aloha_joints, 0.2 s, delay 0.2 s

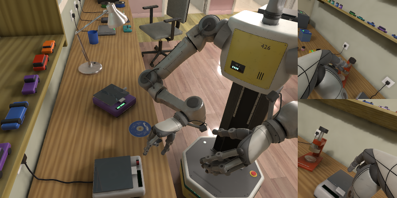R joints 43 30 -69 114 -17 -99 98, 633 -76 905, 52 -1 -86, 81 -34 49, 49, tips 11 7 133, 16 96 135, 7 47 80, -11 44 71. L joints 35 42 -5 118 -129 71 -95, 628 123 1114, 28 -83 -47, -94 -34 4, 104, tips 9 10 133, 25 -112 135, 7 -113 135, -11 -113 131. Torso joints 703. Camera 1035 274 1600, -56 -54 -63, -70 71 1
[0.617, 0.726, -0.083, 2.067, -2.254, 1.243, -1.652, 1.00, 0.009, 0.010, 0.133, 0.025, -0.112, 0.135, 0.007, -0.113, 0.135, -0.011, -0.113, 0.131, 0.746, 0.526, -1.197, 1.998, -0.304, -1.726, 1.715, 0.47, 0.011, 0.007, 0.133, 0.016, 0.096, 0.135, 0.007, 0.047, 0.080, -0.011, 0.044, 0.071, 0.703]

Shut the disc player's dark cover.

[0.617, 0.725, -0.084, 2.067, -2.254, 1.243, -1.652, 1.00, 0.009, 0.010, 0.133, 0.025, -0.112, 0.135, 0.007, -0.113, 0.135, -0.011, -0.113, 0.131, 0.746, 0.526, -1.196, 1.997, -0.303, -1.726, 1.715, 0.70, 0.009, -0.009, 0.133, 0.016, 0.112, 0.134, 0.007, 0.047, 0.080, -0.011, 0.044, 0.071, 0.703]
